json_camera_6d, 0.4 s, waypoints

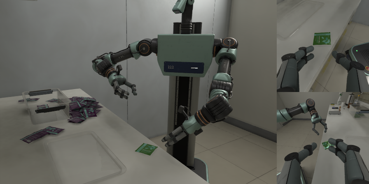R -38 8 1017, 58 59 -56, -76 16 -63, 30, tips 0 -25 145, 12 22 146, -12 22 146. L 127 191 883, -68 59 44, 48 -9 87, 47, tips 0 33 146, 12 -32 147, -12 -32 147. Camera 477, 0 -97 -26
{"right": {"position": [-0.038, 0.008, 1.017], "rotation": [0.280, -0.791, -0.544, -0.762, 0.162, -0.627], "gripper": 0.030, "thumb": [0.000, -0.025, 0.145], "index": [0.012, 0.022, 0.146], "middle": [-0.012, 0.022, 0.146]}, "left": {"position": [0.127, 0.191, 0.883], "rotation": [-0.551, -0.805, 0.219, 0.480, -0.091, 0.872], "gripper": 0.047, "thumb": [0.000, 0.033, 0.146], "index": [0.012, -0.032, 0.147], "middle": [-0.012, -0.032, 0.147]}}

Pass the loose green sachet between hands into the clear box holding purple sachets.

{"right": {"position": [-0.038, 0.008, 1.017], "rotation": [0.280, -0.792, -0.542, -0.760, 0.161, -0.629], "gripper": 0.038, "thumb": [0.000, -0.030, 0.145], "index": [0.012, 0.028, 0.146], "middle": [-0.012, 0.028, 0.146]}, "left": {"position": [0.120, 0.193, 0.886], "rotation": [-0.557, -0.802, 0.216, 0.474, -0.093, 0.875], "gripper": 0.050, "thumb": [0.000, 0.035, 0.146], "index": [0.012, -0.034, 0.147], "middle": [-0.012, -0.034, 0.147]}}
